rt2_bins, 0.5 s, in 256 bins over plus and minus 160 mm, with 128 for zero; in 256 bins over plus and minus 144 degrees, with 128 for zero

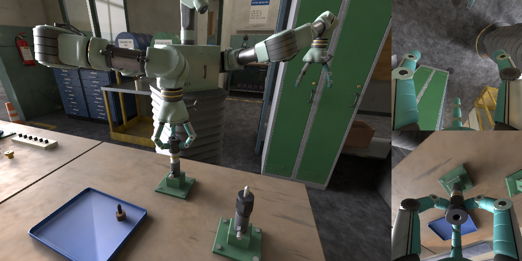R 421 -243 159, 1 0 -100, 95 -32 1, 31, tips 0 -23 132, 20 12 132, -21 11 132. L 374 452 289, 0 0 -100, 0 -100 0, 142, tips 0 82 147, 71 -41 147, -71 -41 147. Base. Camera 893 -427 450, -79 44 -43, 48 88 1

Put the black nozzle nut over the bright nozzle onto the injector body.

0 128 128 118 128 128 128 227 128 128 128 128 129 128 127 130 129 128 128 128 128 128 128 0 128 128 128 128 128 128 128 128 128 128 128 128
